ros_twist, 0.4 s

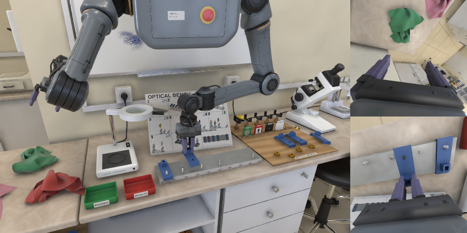R -11 -15 87, 1 0 -100, -15 99 0, 18. L 190 593 257, 0 57 -82, -48 72 50, 94. Base. Camera -766 142 562, 91 -13 -39, -14 -99 -2

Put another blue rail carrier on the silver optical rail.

right_twist: {linear: {x: -0.002, y: 0.019, z: -0.001}, angular: {x: 0.00, y: 0.00, z: 0.00}}
right_gripper: {position: 0.000}
left_twist: {linear: {x: 0.000, y: 0.000, z: 0.000}, angular: {x: 0.00, y: 0.00, z: 0.00}}
left_gripper: {position: 0.094}
cmd_vel: {linear: {x: 0.000, y: 0.000}, angular: {z: 0.000}}
